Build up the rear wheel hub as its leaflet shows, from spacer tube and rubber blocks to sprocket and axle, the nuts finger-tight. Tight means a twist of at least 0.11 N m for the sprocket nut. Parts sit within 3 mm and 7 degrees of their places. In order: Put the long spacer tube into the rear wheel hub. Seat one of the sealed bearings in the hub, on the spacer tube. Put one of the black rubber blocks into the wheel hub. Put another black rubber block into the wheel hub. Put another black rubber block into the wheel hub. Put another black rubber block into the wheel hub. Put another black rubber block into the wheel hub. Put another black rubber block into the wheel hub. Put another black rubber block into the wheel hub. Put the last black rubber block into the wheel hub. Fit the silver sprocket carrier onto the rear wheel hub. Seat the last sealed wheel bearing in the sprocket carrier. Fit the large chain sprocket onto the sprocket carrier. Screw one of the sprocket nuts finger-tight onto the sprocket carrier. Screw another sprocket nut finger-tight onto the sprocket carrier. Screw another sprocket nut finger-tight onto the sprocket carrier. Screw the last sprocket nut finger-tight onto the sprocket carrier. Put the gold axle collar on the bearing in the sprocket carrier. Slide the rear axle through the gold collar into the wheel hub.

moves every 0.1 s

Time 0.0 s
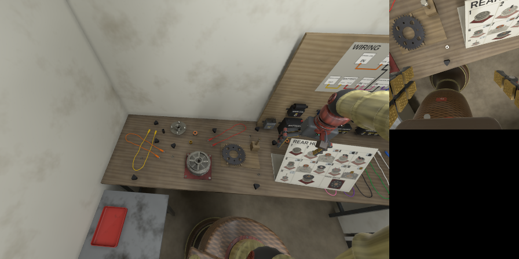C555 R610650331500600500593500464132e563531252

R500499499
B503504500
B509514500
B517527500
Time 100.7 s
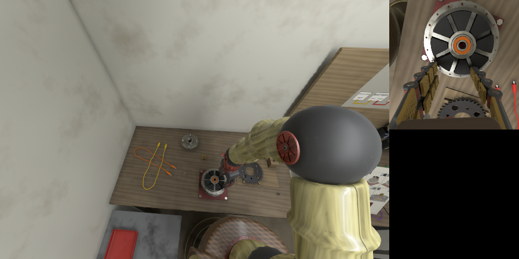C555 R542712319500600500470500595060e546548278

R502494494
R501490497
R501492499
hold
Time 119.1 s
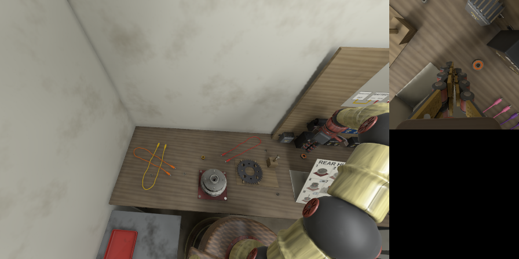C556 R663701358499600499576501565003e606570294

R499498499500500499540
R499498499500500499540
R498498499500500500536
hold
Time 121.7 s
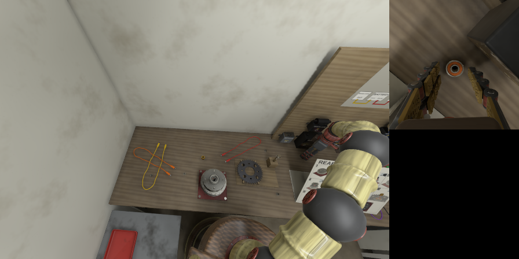C556 R683731363500600500576500565051e622601303

R499512500
R499506499
hold
hold
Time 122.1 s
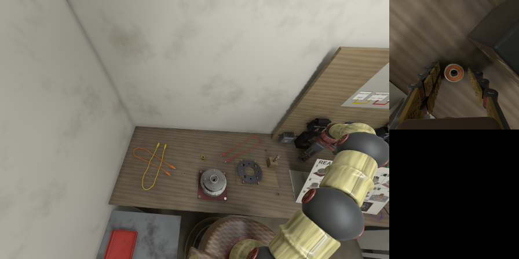C556 R683735363500600500576500565051e622603303

R498497500500500500460
R498498500500500500460
R499499500500500499460
hold
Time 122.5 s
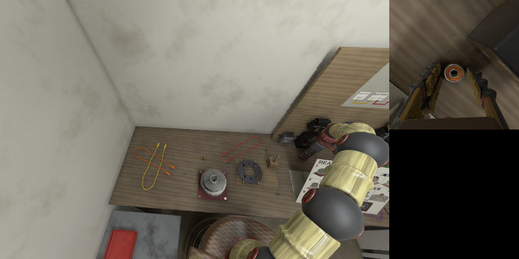C556 R683735364500600500576500565045e622603303

R499498499500500500460
R499497499500500500463
R499498499
hold
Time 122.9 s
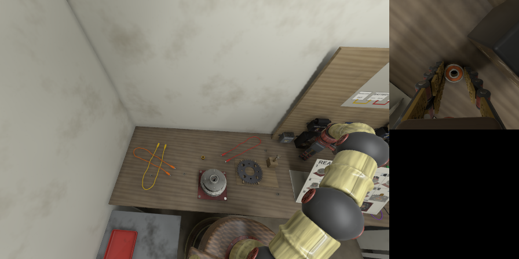C556 R683735363500600500576500565035e622603303

hold
hold
R499489499
R498478499
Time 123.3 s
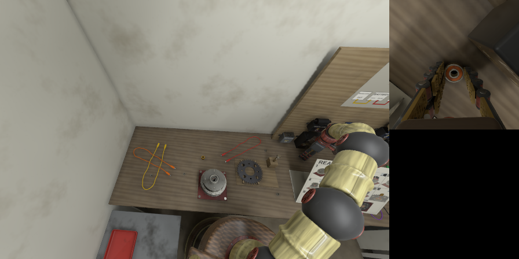C556 R682734363500600500576500565035e622603303

R494463498
R487453496
R477445494
R466445490
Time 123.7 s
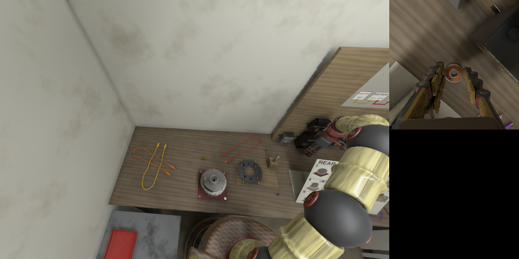C556 R677716362501600500576499565035e616587299

R455452487
R448460484
R442469483
R439476482
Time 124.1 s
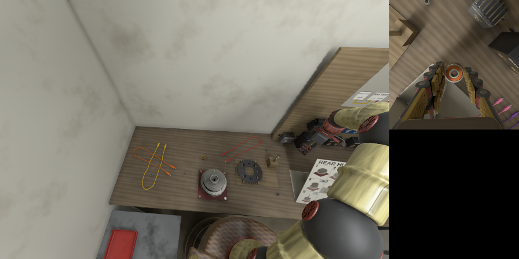C556 R657699356502600501576498565035e602566292

R437483481
R436487480
R435491480
R435494481
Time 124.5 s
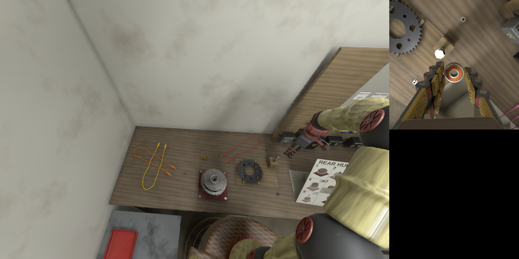C556 R630693349502600500576498565035e586553284

R435497480
R435499480
R435500480
R436502480
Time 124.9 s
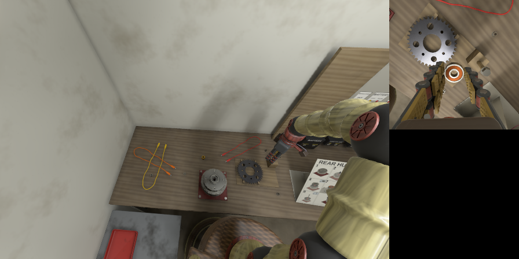C556 R603693341502600500576499565035e572545278

R436503480
R436503479
R436503479
R436503480
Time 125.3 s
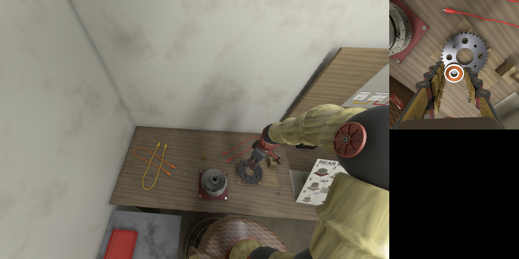C556 R576695333502600500576498565035e560542272

R436504479
R437505480
R438507480
R439508481
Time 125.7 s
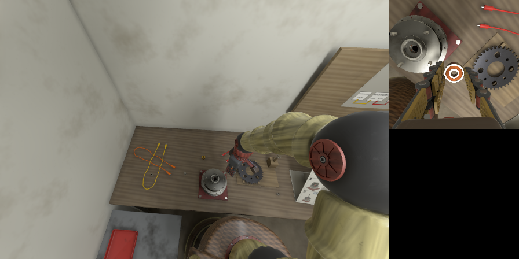C555 R549697326502600500576498565035e549540269

R447509482
R458510486
R473510490
R485509494
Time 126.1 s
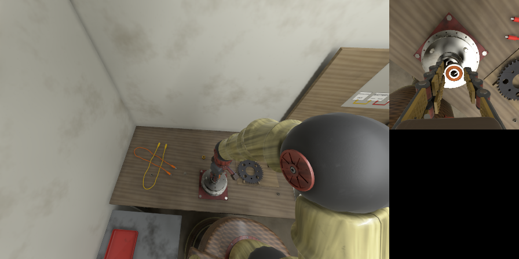C555 R530702320501600500576499565035e542542270

R494505497500500501500
hold
hold
hold
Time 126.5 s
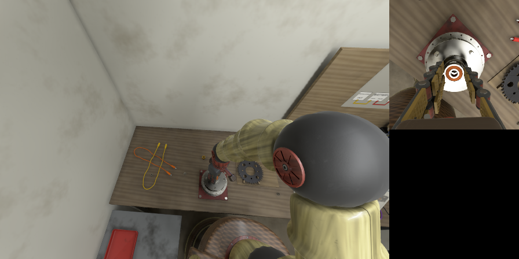C555 R528704320500600500576500565035e541543271

hold
R501499498
R502499498
hold
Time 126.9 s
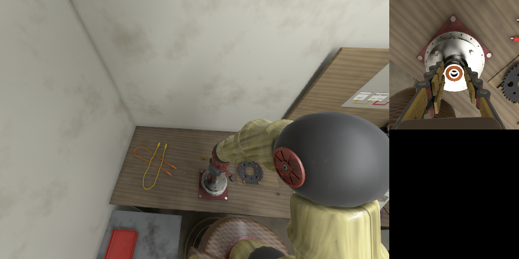C555 R529704319500600500576500565035e541543271

hold
hold
R501501499
R501504499
R500505499
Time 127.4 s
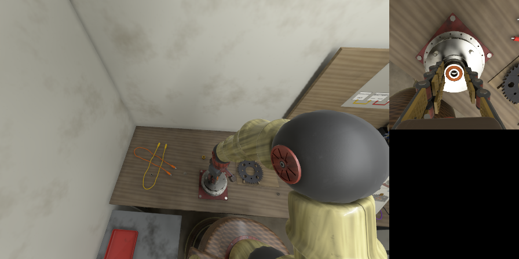C555 R529705320500600500576500565035e540544272

R500504499
hold
hold
hold
R501499499500500500510
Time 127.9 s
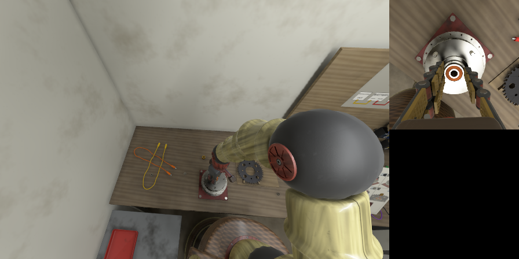C555 R529706320500600500576500565035e540544273

hold
hold
hold
hold
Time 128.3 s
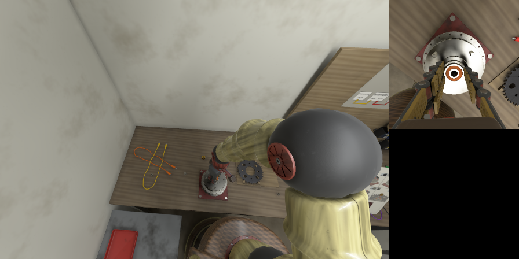C555 R529707320501600500576500565037e540545274

hold
hold
hold
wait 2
R501491498
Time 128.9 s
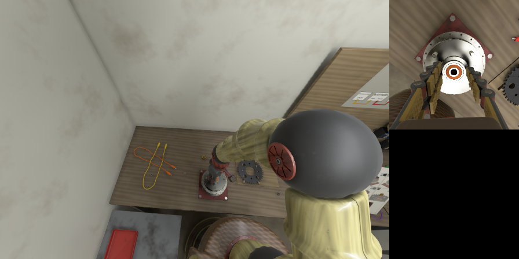C555 R529707320501600500576500565045e540544274

R503483499500500500527
R511477503
R522478508
R537486514
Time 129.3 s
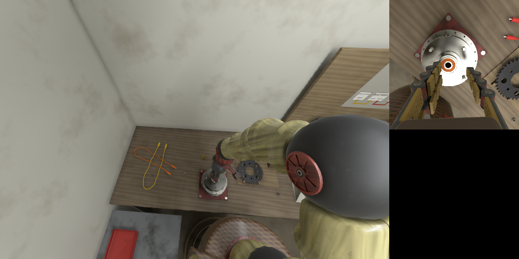C555 R534699322500600500576500565045e544540268

R549496519
R555504522
R556510522
R556515521
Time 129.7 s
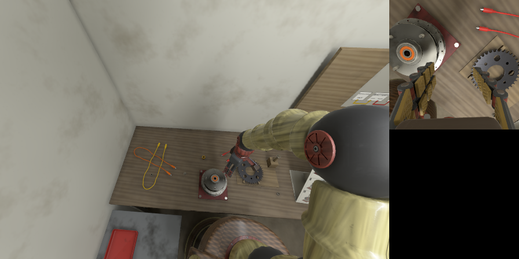C555 R556700330499600499576501565073e553543275

R556517520
R555519520
R554521520
R552525519501500499500
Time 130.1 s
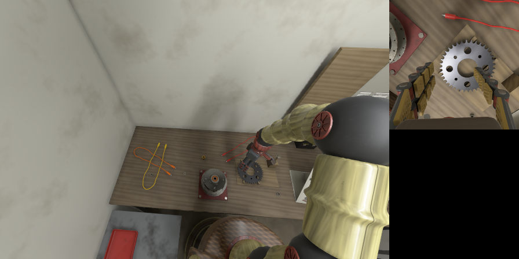C556 R579708339499600499576501565072e565551286

R548528517
R538530513
R526528509
R514522504
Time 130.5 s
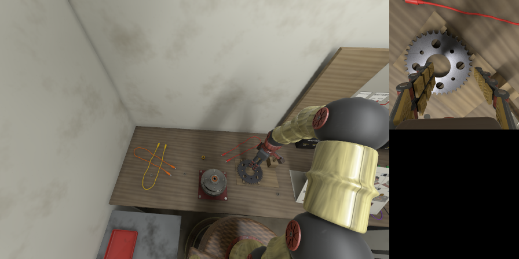C556 R595721345499600499576501565072e576562296

R505515500
R501507499
hold
hold
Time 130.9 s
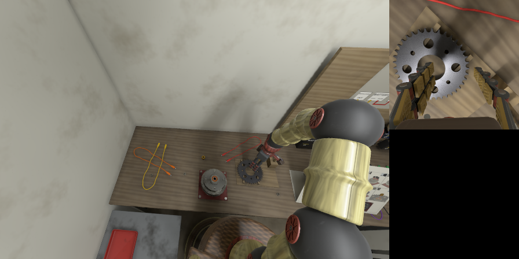C556 R597725346500600500576500565072e578565298

hold
R501507499
R501515500
R501517499
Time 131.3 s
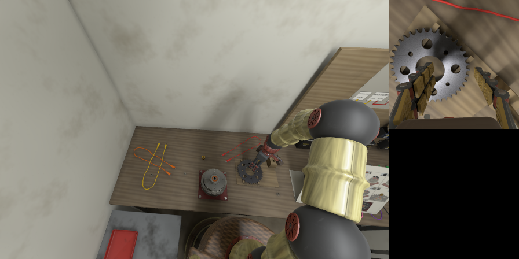C556 R597729346500600500576500565072e579568301

R500513499
R500506498
R500501498
hold
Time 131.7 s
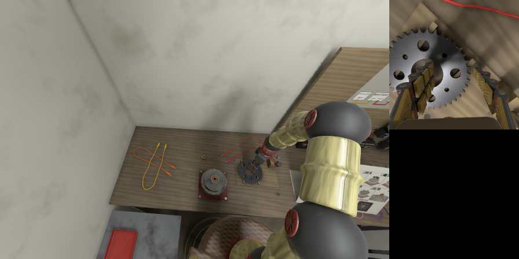C556 R597733346500600500576500565072e579570302

R500498499500500500460
R500499499500500500460
R501500499500500500460
R501499499
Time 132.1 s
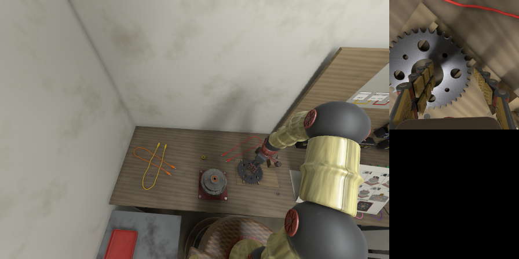C556 R597733346500600500576500565072e579571302

hold
R500498499
R500499499500500500460
R500499499500500500460
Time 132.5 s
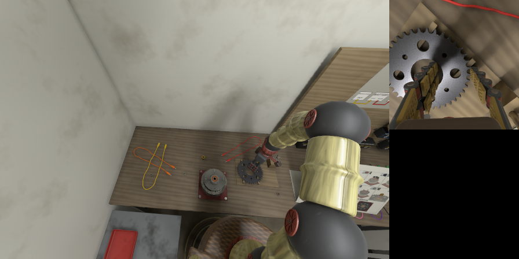C556 R597733346500600500576500565058e579571302

R500499499500500500490
R500499499500500500490
R500499499500501500490
hold
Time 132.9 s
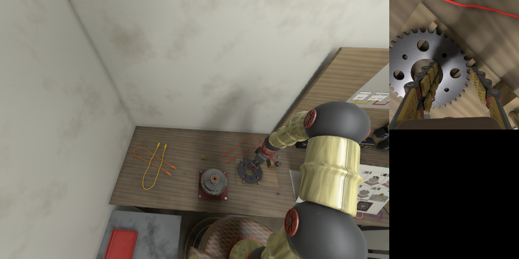C556 R597733346500600500576500565058e579571303

hold
hold
hold
R500491499
R499481498
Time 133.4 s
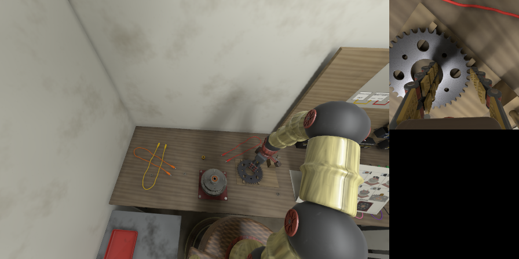C556 R597732346501600500576500565058e579570302

R496465498
R491452496500500501500
R483448493
R474451490
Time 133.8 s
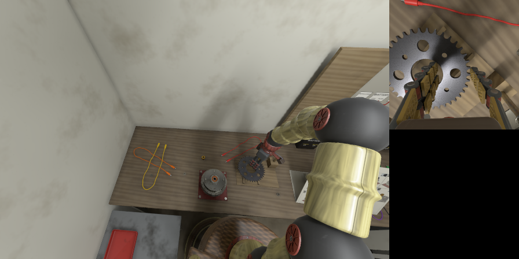C556 R593716344501600501576498565058e573557292

R464459488
R458466487
R454473484
R451478483
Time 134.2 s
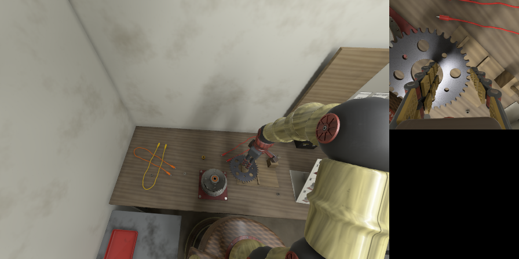C556 R576702339502600501576498564058e562547280

R449483482
R449487482
R448492482
R449497482
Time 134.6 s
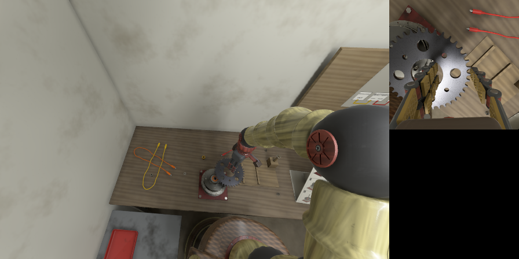C556 R554697332502600501576498564058e551542272

R456505484
R466512487499500502500
R481514492
R492512496
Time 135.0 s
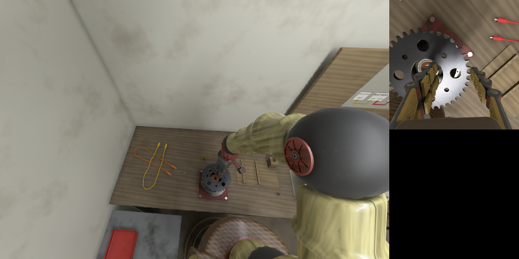C555 R539703327502600501577498564058e545544274

R498505498
R500500498
Re499500509
hold
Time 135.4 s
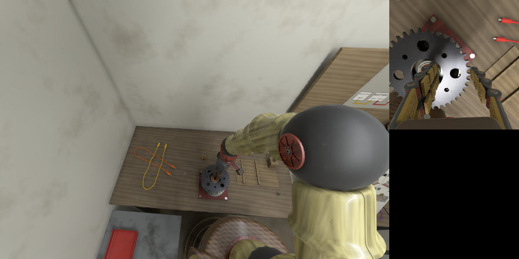C556 R538705327501600501577499564058e545545276

R500496499499500501500
hold
hold
R501497498499500501500
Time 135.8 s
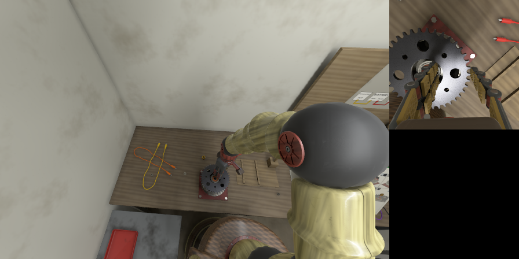C556 R538705327501600500577499564058e545544276

hold
hold
R500501499
R501504499
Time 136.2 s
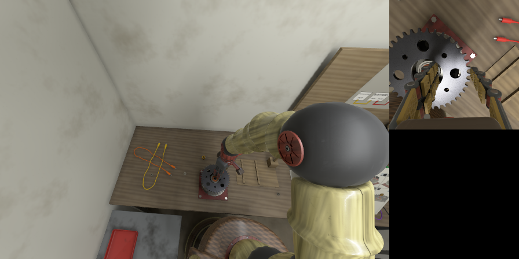C556 R538705327500600500577500564058e545545277

R501503499
hold
hold
hold
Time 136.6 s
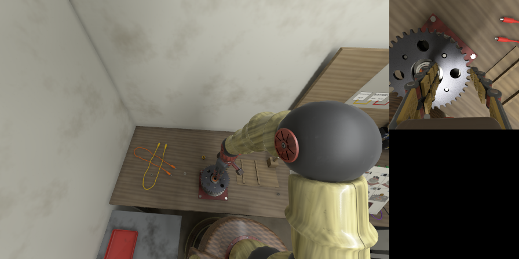C556 R538707327500600500577500564058e545546278

R500498498500500500510
R500498498500500500508
hold
hold
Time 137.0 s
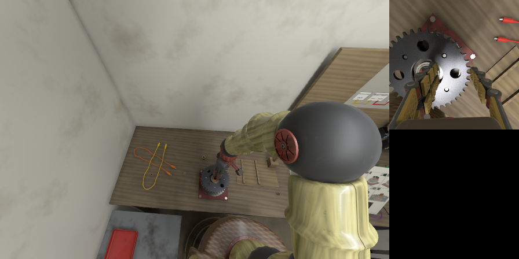C556 R538707327501600500577499564059e544546278

hold
R501499499
hold
hold
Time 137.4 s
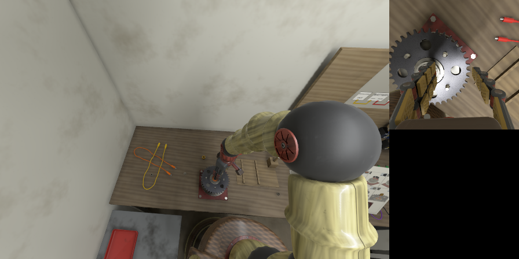C556 R538707327500600500577500564066e545546278

hold
R496496495500500500460
R491494491500500500460
R485495486500499500460
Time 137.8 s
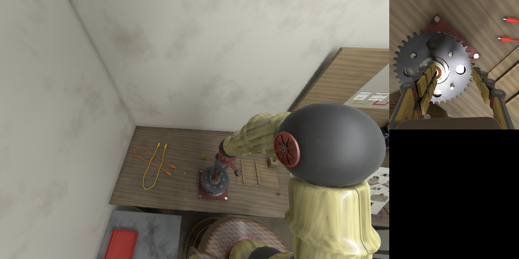C556 R535706325501600500577500564064e543545277

R482497482
R481498482500500501460
R481499482500500501460
R481499482500500500460
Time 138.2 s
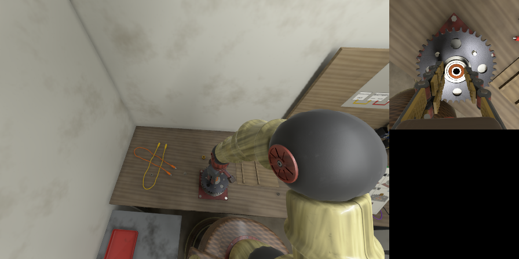C555 R527706318501600500576499565032e540544273

R482499482500500500463
R484498484
R488498487
R493498493
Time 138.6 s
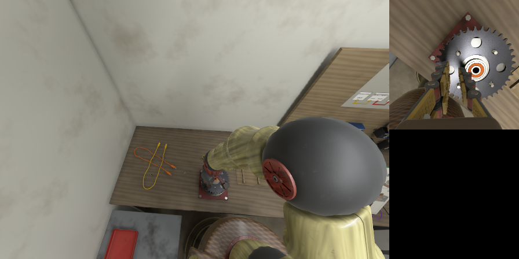C555 R521706313501600500576499565012e537543270

R498499497
hold
hold
hold
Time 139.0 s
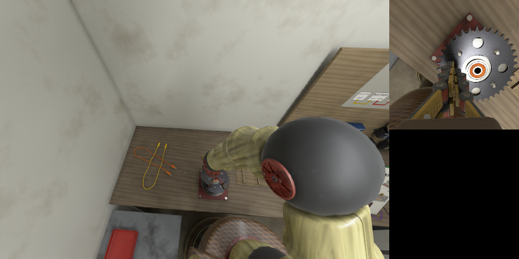C555 R520706312501600500576500565000e536543269

hold
R501501498
R501504499
R501506499
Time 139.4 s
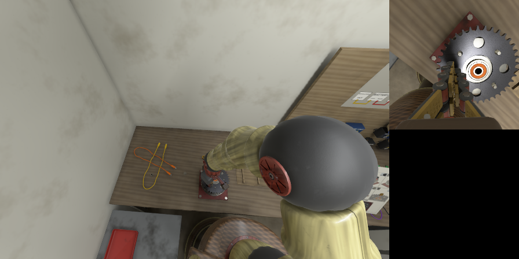C555 R520707312501600500576500565000e536544271

R500506499
R500505499
R500504499
R501503499
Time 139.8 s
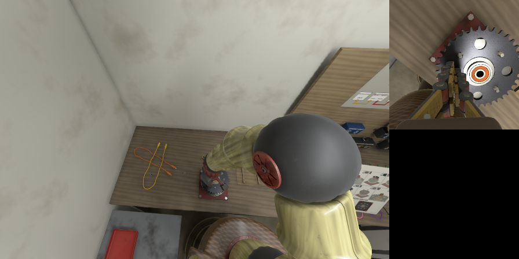C555 R520710312501600500576500565000e535545273

hold
hold
R500493499
R496486500500499500526
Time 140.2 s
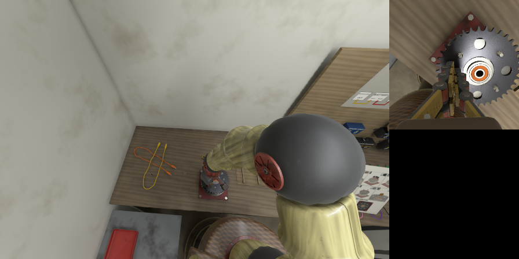C555 R520708312500600500576500565000e535545272

R482483503500498500500
R466486507500497500500
R450494512500495500500
R440501515500494500500
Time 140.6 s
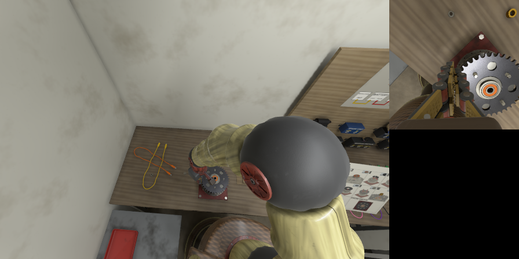C555 R503704317501600500572499569002e529544271

R436506516499494500500
R436508515500494501500
R436510515500494502500
R437511515500494502500
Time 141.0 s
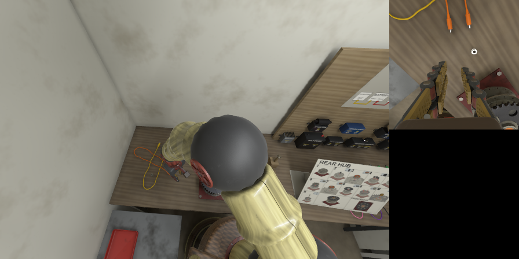C555 R476709324502600500566499575026e514552277

R437514515500493502500
R437516515500493502500
R438520515500494501500
R442523514501494501500
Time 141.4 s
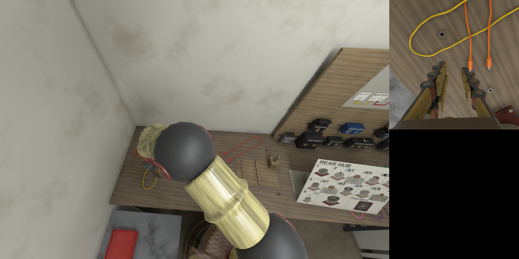C556 R449717331502600499558499581026e498564284

R452526511501495502500
R465526507501496502500
R481522504501497502500
R492515502
